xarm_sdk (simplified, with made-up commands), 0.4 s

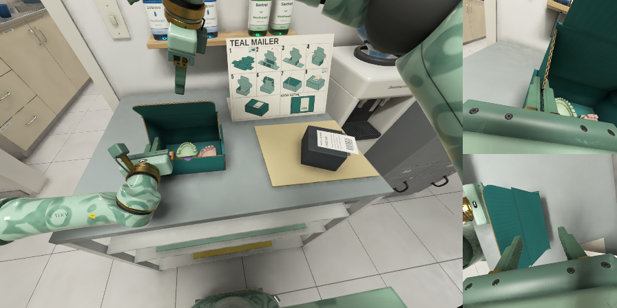R 598 56 268, 19 28 -94, 98 -2 19, 63. L 561 165 102, 99 3 -16, 4 -100 5, 2. Base. Head -8 50. Camera 193 -10 454, 64 -9 -77, -14 -99 0
right.set_servo_cartesian([597.6, 55.8, 267.8, 168.7, -16.0, 92.1])
right.set_gripper_position(483)
left.set_servo_cartesian([561.1, 165.4, 102.2, 163.7, -80.5, 18.2])
left.set_gripper_position(19)
base.move(0.0, 0.0, 0.0)
head.move(-8.0, 49.9)

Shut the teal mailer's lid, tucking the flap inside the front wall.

right.set_servo_cartesian([597.4, 65.3, 268.3, 168.8, -15.3, 93.4])
left.set_servo_cartesian([561.5, 165.5, 101.8, 162.5, -80.5, 19.5])
left.set_gripper_position(24)
head.move(-7.9, 49.9)
